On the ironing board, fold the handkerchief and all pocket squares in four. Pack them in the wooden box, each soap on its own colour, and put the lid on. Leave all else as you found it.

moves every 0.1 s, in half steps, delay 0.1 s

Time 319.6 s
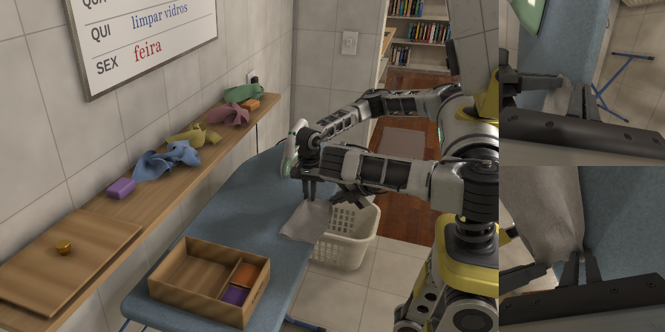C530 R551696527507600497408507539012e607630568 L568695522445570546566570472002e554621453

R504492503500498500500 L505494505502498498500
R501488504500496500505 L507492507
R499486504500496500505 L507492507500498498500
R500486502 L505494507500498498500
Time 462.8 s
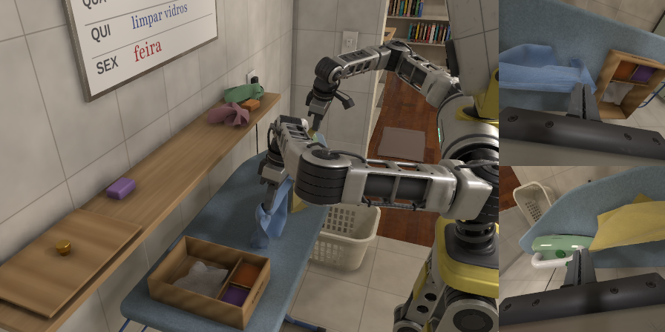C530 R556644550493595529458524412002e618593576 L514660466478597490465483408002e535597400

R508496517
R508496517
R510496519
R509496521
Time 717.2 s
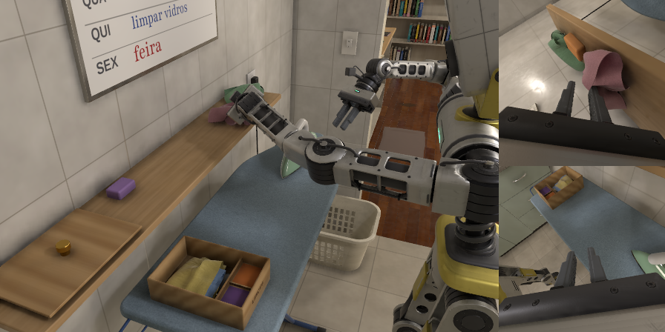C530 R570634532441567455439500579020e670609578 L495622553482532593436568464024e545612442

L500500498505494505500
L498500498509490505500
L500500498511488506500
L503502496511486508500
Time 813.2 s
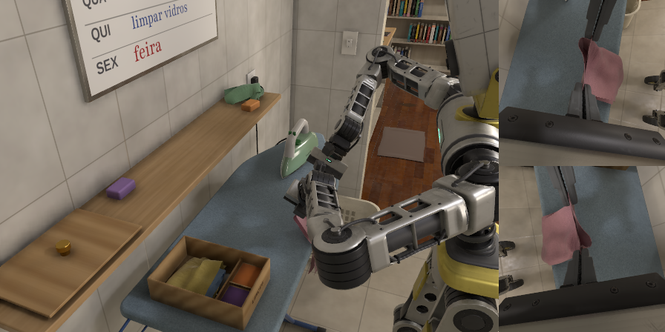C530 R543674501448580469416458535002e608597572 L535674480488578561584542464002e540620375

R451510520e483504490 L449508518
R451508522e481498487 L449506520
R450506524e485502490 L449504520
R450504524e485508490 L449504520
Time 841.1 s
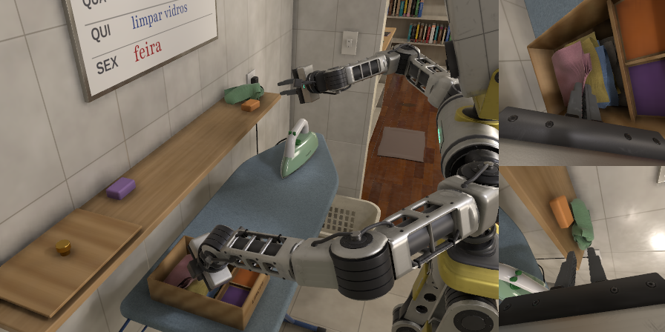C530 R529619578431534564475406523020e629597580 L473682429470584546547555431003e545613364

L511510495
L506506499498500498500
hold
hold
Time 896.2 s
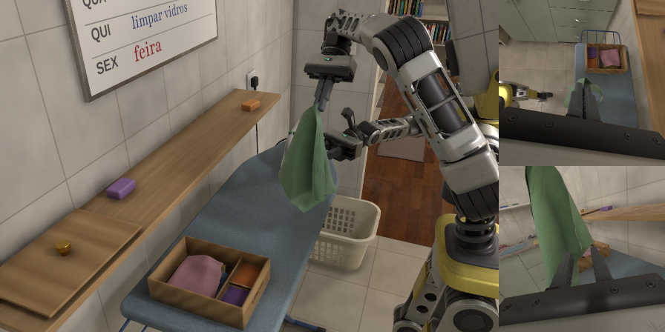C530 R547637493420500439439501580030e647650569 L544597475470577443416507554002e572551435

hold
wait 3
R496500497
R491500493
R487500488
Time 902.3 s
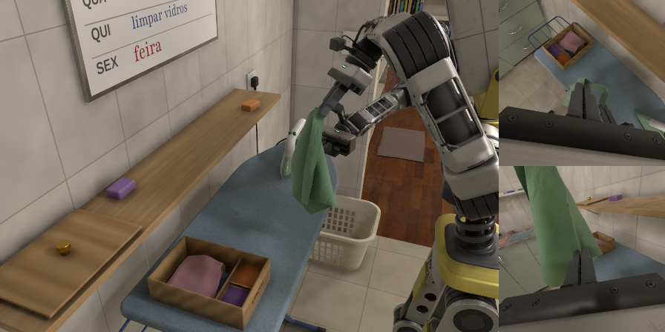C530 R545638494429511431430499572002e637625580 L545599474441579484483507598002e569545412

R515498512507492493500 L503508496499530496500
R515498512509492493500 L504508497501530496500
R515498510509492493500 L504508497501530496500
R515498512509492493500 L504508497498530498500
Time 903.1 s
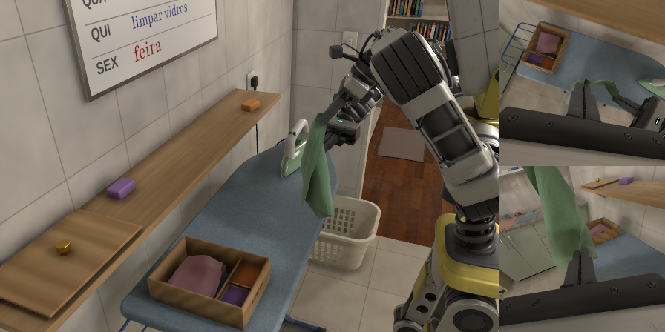C530 R551637499439526425422499563002e638595581 L547603472443582510528509595002e562549397

R515498510509492491500e509472493 L504510497498530498500
R515498510511492491500e514488498 L504510497499530496500
R517498508511492491500e516496500 L504512497499530496500
R515498510511494491500e516496500 L504512499498530498500
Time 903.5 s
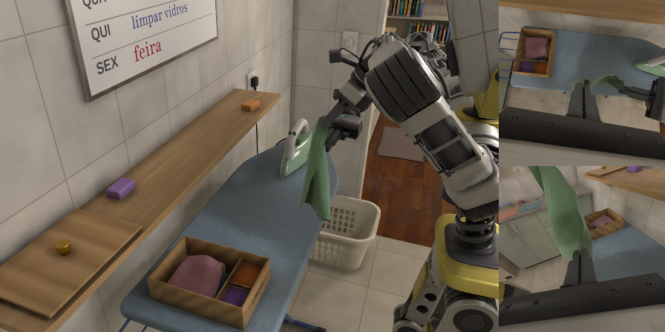C530 R555637501446536424419499558002e640588580 L548605472449583521550509586002e559554390

R515500510511494491500e514494500 L504512497496530497500
R517500510513494492500e516494500 L506512497496530497500
R517498510513494492500e512492498 L506514497496530497500
R517498510513494490500e510490497 L504516497496530497500
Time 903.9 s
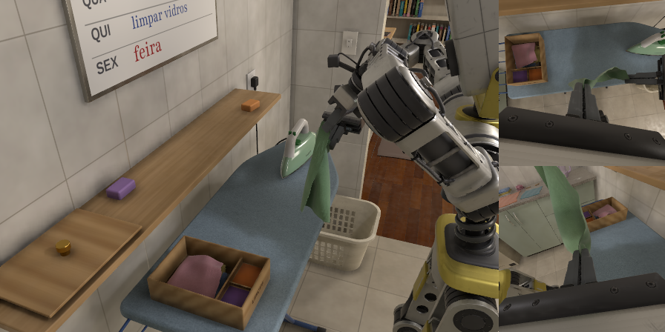C530 R558636504452546425416499554002e643587580 L549608471456585530568509572002e555559385

R517500510513494490500e508490497 L504516497496530497500
R517500510513494492500e506490497 L506518497498530498500
R517498508515494492500e506486497 L506518497498530498500
R515498508515494492500e501484494 L506518497496530499500
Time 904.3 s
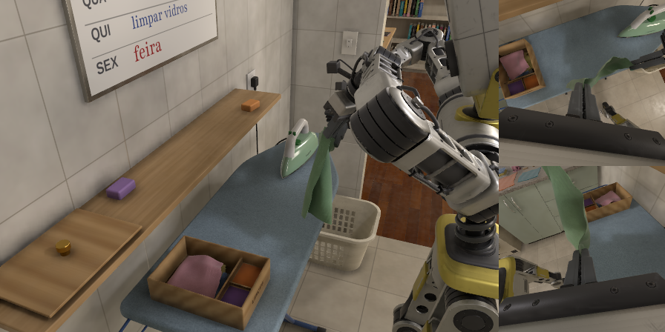C530 R562636506458556428414500550002e646585579 L550612470466586537583510555002e552565380

R515500506515494492500e501484494 L506518497494530499500
R513498508515496492500e499482494 L504520497494530497500
R514498504515496492500e497480494 L504520497496530497500
R514498504517494494500e495480491 L506520499496530499500
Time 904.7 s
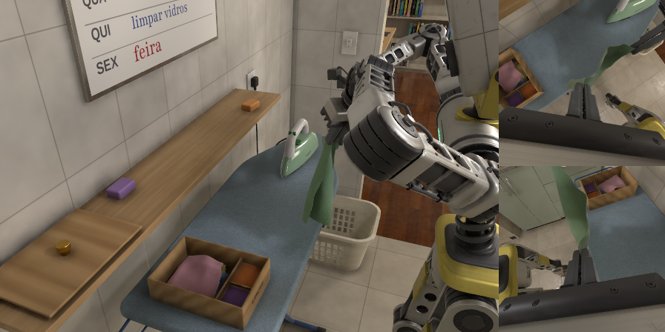C530 R565636508465566434412500547002e646582578 L552616470476588541594510534002e550570377

R512498504519496494500e495482491 L506522499494530501500
R510498503521498495500e493484493 L506522499494530501500
R510500503523498497500e491484493 L504524499494528501500
R510500503523498497500e491482493 L504526499492528501500
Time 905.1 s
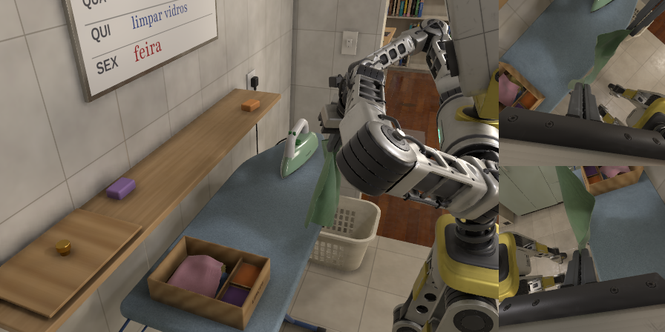C530 R568635508470577443411498545002e645578576 L553620469485590542599511511002e548575375

R510498503523498497500e489482492 L504526499492530503500
R510498503523498497500e487484492 L504528499492530503500
R510498503525498497500e485484490 L504530499494528503500
R510498503525498497500e483484490 L504530497494528503500
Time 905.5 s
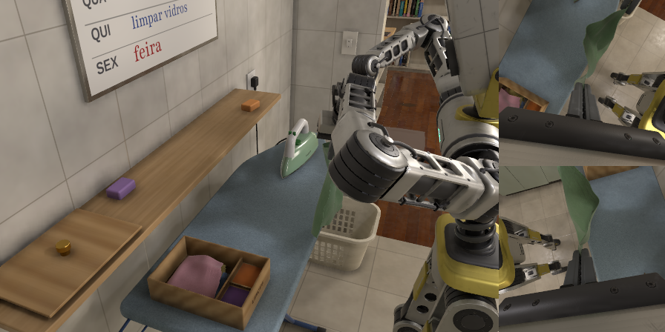C530 R570635509472586457410492543002e642574575 L554626469492592539598513488002e545578376

R510498503523498497500e483486492 L504528497492528503500
R508498503520498499500e483490492 L502526498492526503500
R506500503514498498500e485492494 L502522500494520501500
R504500503510498499500 L502514498498512502500
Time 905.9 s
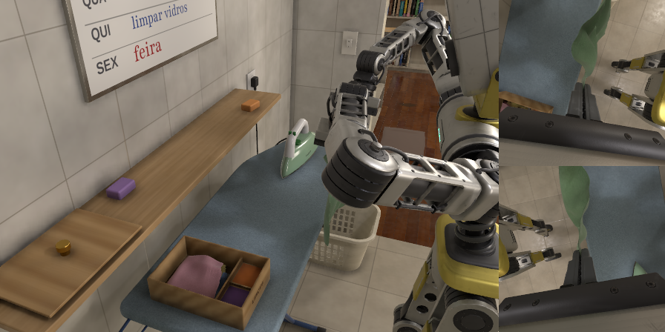C530 R572634510474592471409487540002e639571573 L555632468498593535594514470002e543582378

L500508498500506500500
R500500500502500500500e496502499
R500500500e496504499
Re498502500
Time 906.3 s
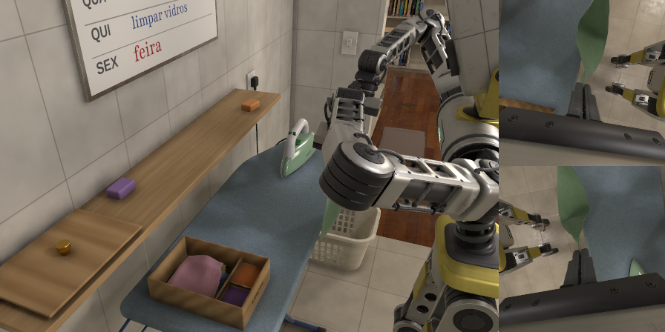C530 R573635510475594477409485538002e637570572 L555635468500594534591514462002e543583378

hold
hold
hold
hold
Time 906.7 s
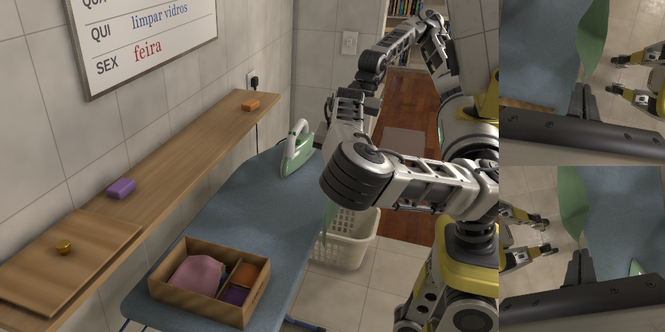C530 R573634510475594477409485538002e637570572 L555634468500594534591514462002e543583378

hold
hold
hold
hold
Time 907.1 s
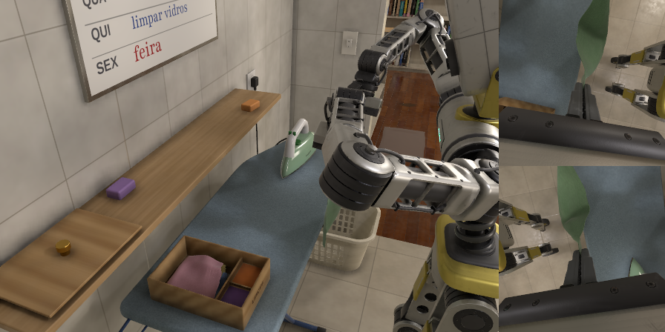C530 R573635510475594477409486538002e637570572 L555635468500594534591514462002e543583378

hold
hold
hold
hold
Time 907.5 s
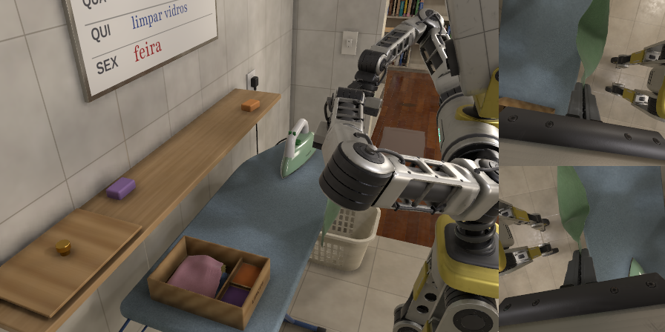C530 R573635510475594477409486538002e637570572 L555635468500594534591514462002e543583378

hold
hold
hold
hold
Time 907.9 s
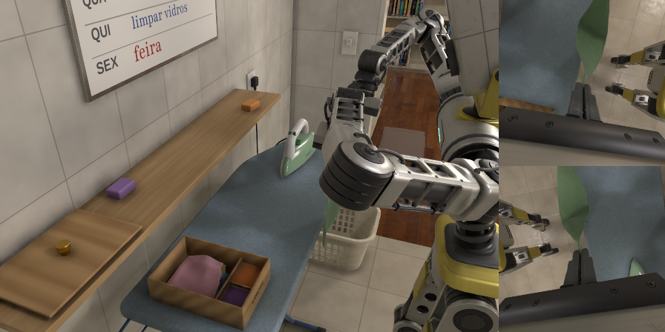C530 R573634510475594477409486538002e637570572 L555635468500594534591514462002e543583378

hold
hold
hold
hold
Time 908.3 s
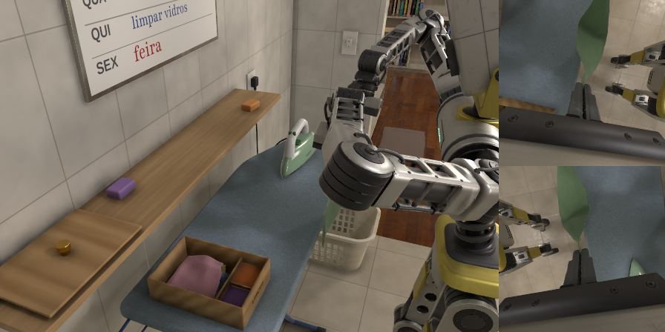C530 R573634510475594477409486538002e637570572 L555635468500594534591514462002e543583378

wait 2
R502508502 L502508498
R506520503e499520510 L504520499
R509532505e498534518 L504532497500500502500
R509542509e497540520 L504542497
R509548511e499544520 L503548494
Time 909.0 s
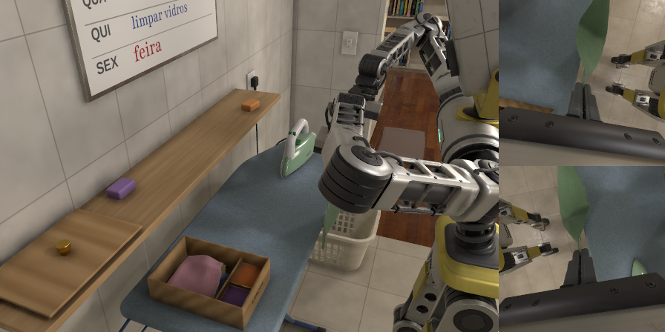C530 R574639511475594477409486538002e637574574 L555638468499594534591514462002e542584378

R507550511502500502500e500544518 L501550496500500502500
R505548509e496542516 L500550498499500504500
R501548506501500504500e494540513 L500548500501500506500
R493548507505500509500e494538513 L492548501505500511500
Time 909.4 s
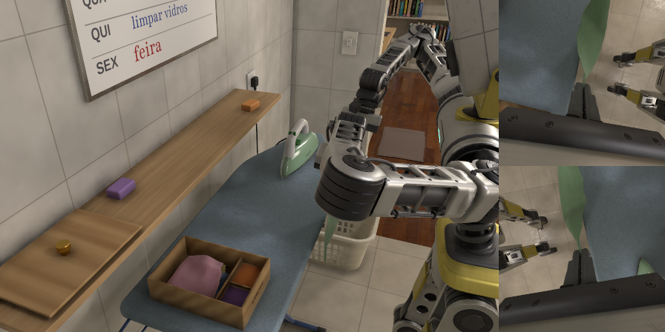C530 R575648513475594477409485538002e637584578 L556648467498594534591515462002e541589379

R487548508506500513500 L485548504506500513500
R476546511506500517500e489534505 L475546509506500515500
R468544512506500517500e487534506 L468544512506502517500
R464542515508500517500 L464540515506500517500
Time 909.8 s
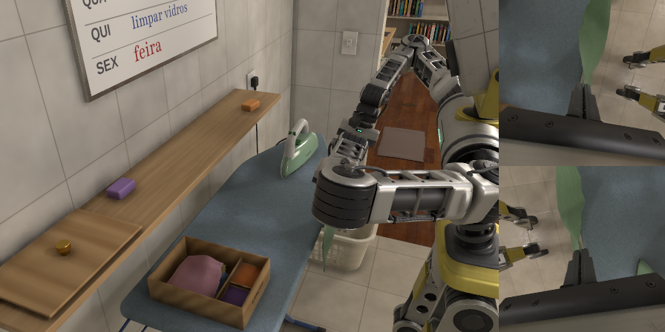C530 R572660515466592481411475538002e635591580 L553660468489592537589525463002e539594380

R460538515508500517500 L460536515506500515500
R459532517506500513500 L460534515506500513500
R459530517503500508500 L459530517505500511500
R457528519503500508500 L455526518503500508500
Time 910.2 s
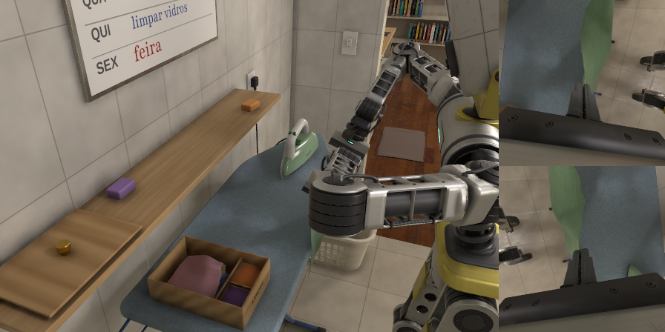C530 R564668518456589485414463536002e630596580 L544668471480589542586537464002e538600381

R455524520503500506500e484524498 L453524518503500506500e494508515
R453520518501500504500 L453522518501500504500
R453516518501500504500 L453516518501500504500
R451512520 L453512518
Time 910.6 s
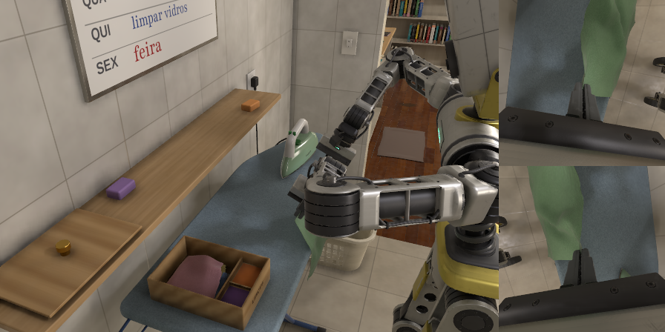C530 R554674522452587487416459535002e626601580 L534674476475587543584542464002e536602385

R453510520 L451510520
R451508520 L451508520
R451508520 L451506520
R451506520e471494488 L451506520
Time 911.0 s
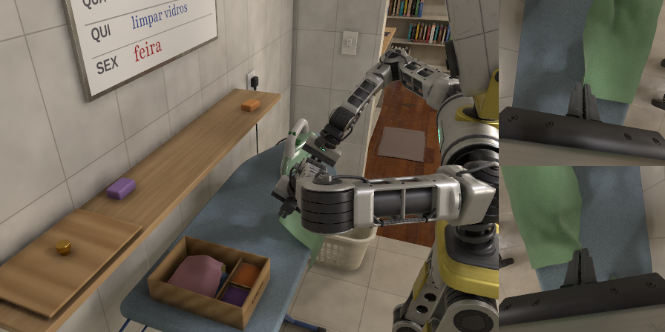C530 R544676527451586487416458535002e620601578 L524676480475586544583542465002e535604388

R453504520e473492488 L451504520
R455504518e475496489 L455502518
R459504517 L459502517
R468500514 L468502514
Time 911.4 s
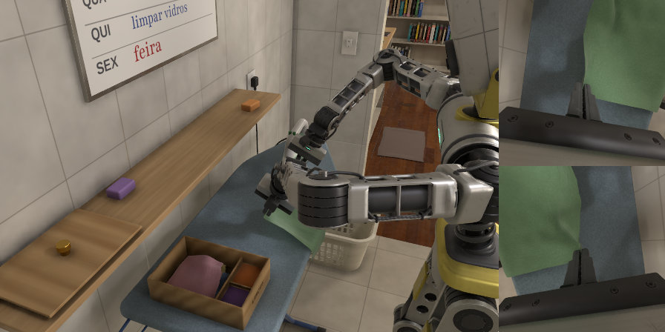C530 R533678531451586487416458535002e614600576 L513677484475586544583542465002e535604393

R477498509 L477500509
R487500504
hold
L500500500
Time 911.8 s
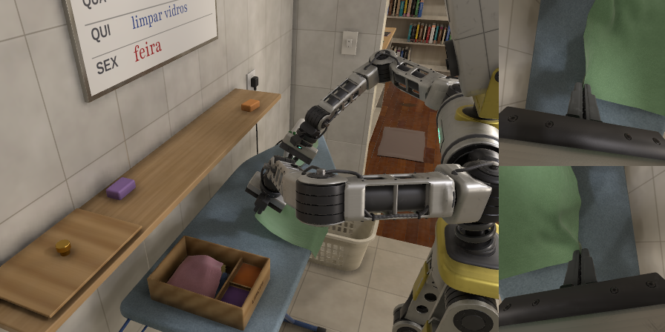C530 R528678533451586487416458535002e611601574 L508677487475586544583543465002e534605396

hold
hold
hold
hold
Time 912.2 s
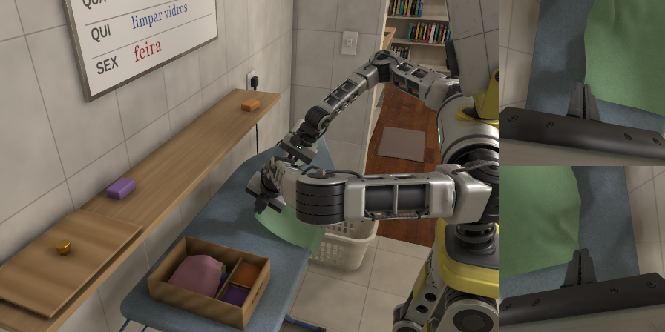C530 R528678533451586487416458535002e611601574 L508677487474586544583543465002e534605396

hold
hold
hold
hold
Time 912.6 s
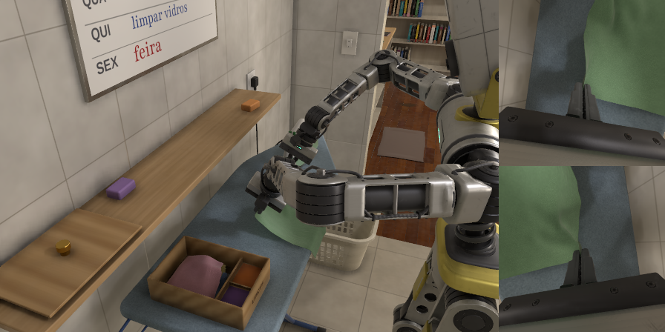C530 R528678533451586487416458535002e611601574 L508677487475586544583543465002e534605396

hold
R497500504 L496500499
R493500505 L490502501
R491500505 L488502500
R491502505 L488502500
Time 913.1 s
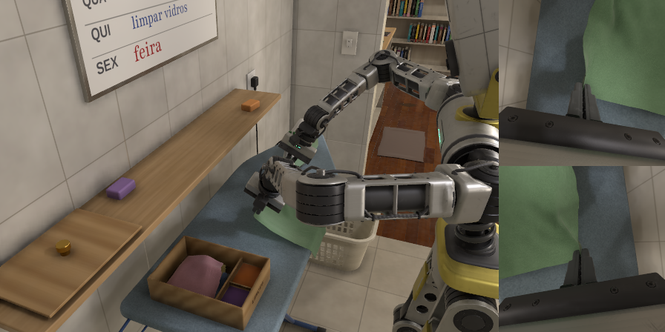C530 R527678534451586487416458535002e611601574 L507678487475586544583542465002e534606396

R491502507 L490502501
R493500505 L490502501
R496500503
L498500500500500498500
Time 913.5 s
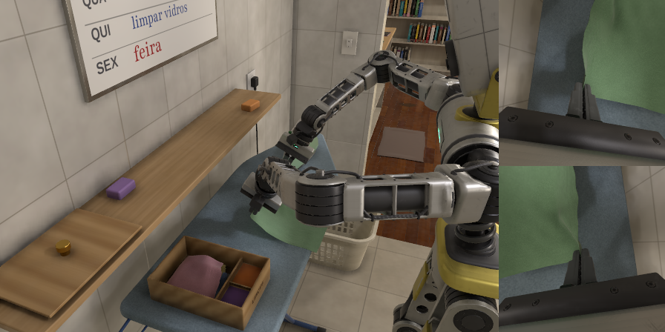C530 R525678535451586487416458535002e610601574 L505678487475586544583543465002e534606396

hold
hold
hold
R506500497500500502500 L506500497502500502500
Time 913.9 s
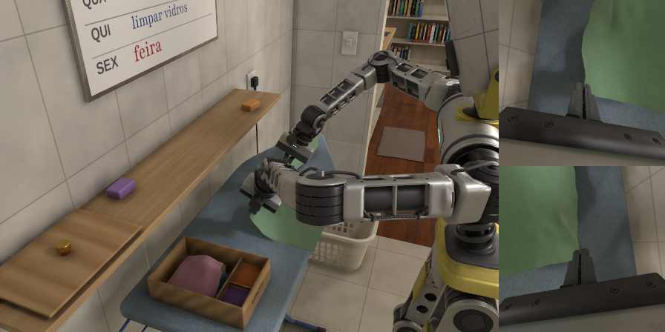C530 R525678535451586487416458535002e610601574 L505678487475586544584542465002e534606396

R515498494499500504500 L515498494503500504500e501490490
R523496491501500506500 L524496489503500506500
R530496488503498508500 L532496488503500508500
R536498485503500506500 L536500485503500508500
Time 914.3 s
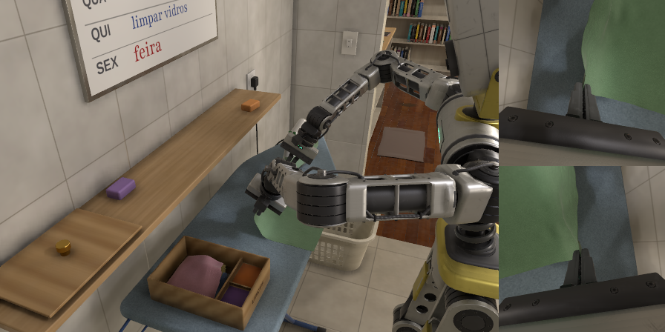C530 R529677534448585488418455535002e613601575 L509677485472584546582546466002e534605394

R541502483501500504500e521500509 L541500483
R541502483501500504500 L541502483502500502500
R540502485 L541502483500500502500
R542502485 L541504483500500502500
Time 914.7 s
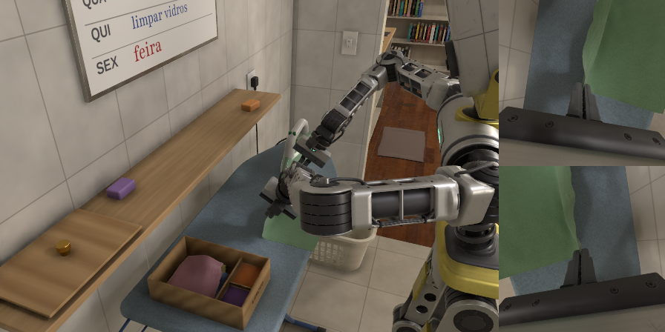C530 R538678530445583489420451534002e618602577 L517678481469583547580549467002e535605389

R543504483500500502500 L541506483500500502500
R541508483 L541508481502500502500
R541510483 L541510483
R541512483 L541514483500500502500
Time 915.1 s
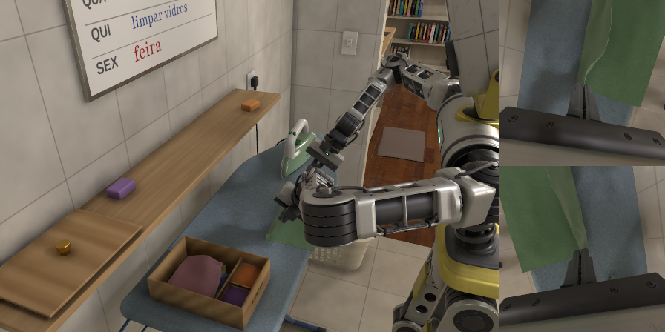C530 R547679527444582489420450534002e624605579 L526679477468582548580551467002e536608385

R539516483 L541516483500500502500
R538520485 L539518483e503514490
R536520485 L536520485e503514494
R536524487 L536524487e502518498
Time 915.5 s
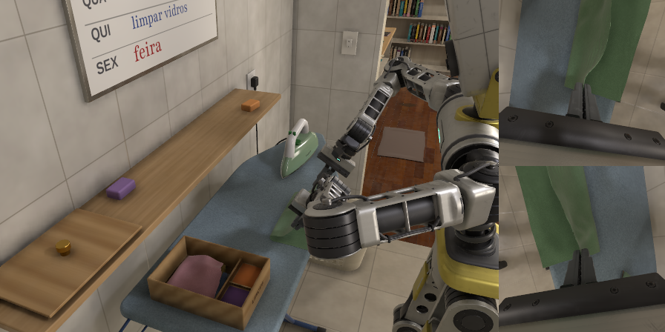C530 R555682523444582489420450534002e627608580 L535682474467581548579552467002e537611382

R534528486 L532528488
R530528488e510530499 L528530488
R523526491e508526499 L526528489500500498500
R519524494e506520499 L519522492498500498500
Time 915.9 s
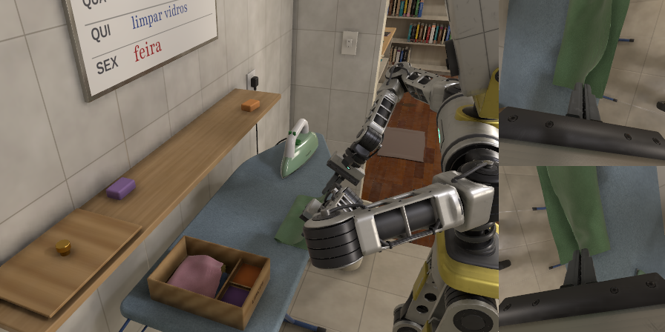C530 R562688520444582489420450534002e629613581 L541688471467582547579551467002e538616381

R513518496 L513516496
L506510499
R500502498
hold
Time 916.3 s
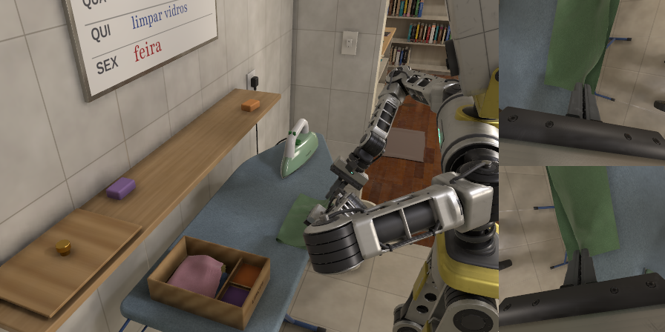C530 R564691519444582489420450534002e630616581 L544691470468582547580550466002e538619382

R500500500
R500500500500500500522 L498498500500500500522
hold
L500500500
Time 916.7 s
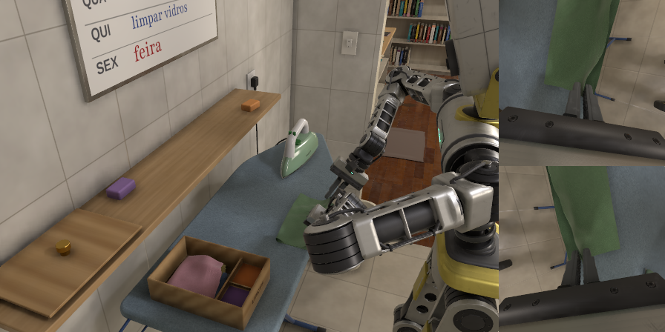C530 R564691519444582489420450534007e630616581 L544691470468582547580550466006e538619381

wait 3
R502498500 L500498500
R508492501 L505490495
R514482502 L508480489
R520472505 L512472483
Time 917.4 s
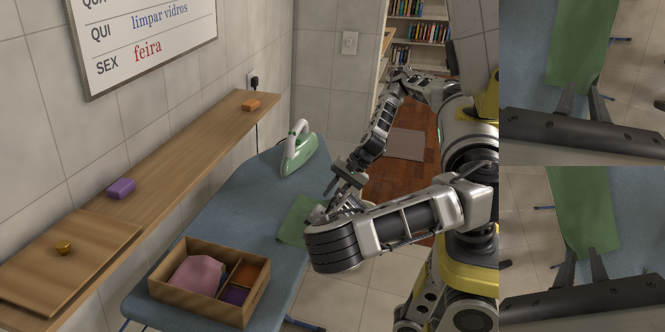C530 R565690519444582489420450534024e631616581 L544690469468582547580550466024e538618381

R519462507 L511468479500496498500
R515456510495498495500 L507472479499488494500
R509452511489494492500 L505480476496478487500
R507452511485494492500 L503486478494472483500
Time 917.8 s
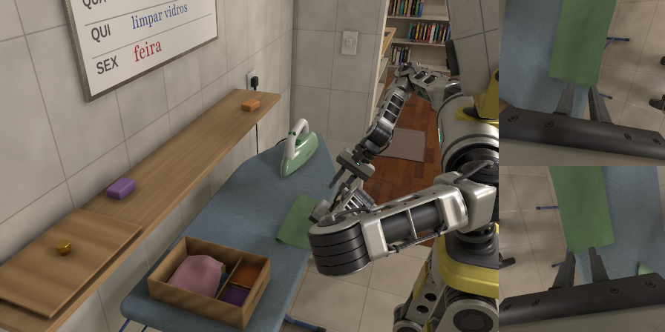C530 R569683520445583487419452534024e638612582 L546684465468583545582549470024e539615377

R505454509483494492500 L501490480494470483500
R503460504481494491500 L503494480498468482500
R504464503483494492500 L502498484502468482500
R504468503485494492500 L502502486506470483500
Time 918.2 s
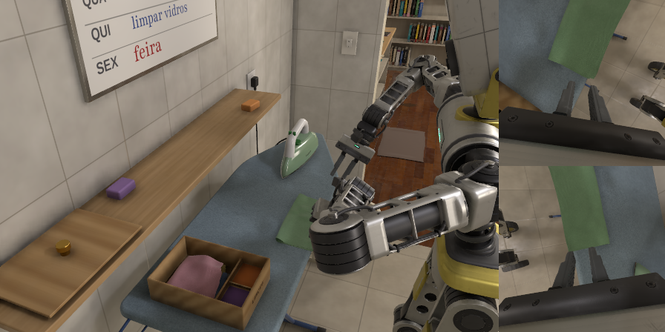C530 R570673522451583475415461536024e649607583 L547682461470588536592536488024e539614376

R503470504485494494500 L502502488508472483500e509504481
R503474504486496496500 L504502488512472485500e511506477
R503474504486496496500 L504504488514472486500e514508472
R502476502488496496500 L503504490516472486500
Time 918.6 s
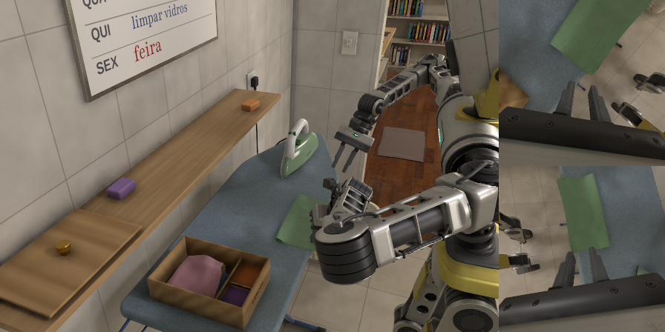C530 R571666523456582464412469536024e654606582 L547682458473590535596525511024e541615372

R502476502488496496500 L503504492516474486500
R502478502488498496500 L503504492518474486500
R502478502488498496500 L501504492518474486500
R502480502490498499500 L501504492520476488500
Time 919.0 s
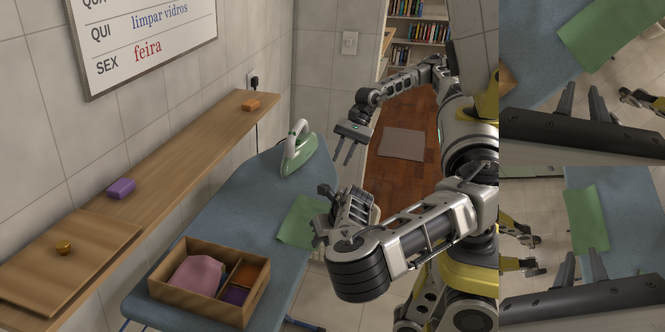C530 R571661524459579455411474537024e657606582 L548683456475588540594511533024e545618365

R502480502490498499500 L501504494520476488500
R502480502490498499500 L503504496520476486500
R500480502490498499500 L501504496520476486500
R500480500490498499500 L501504496520476488500
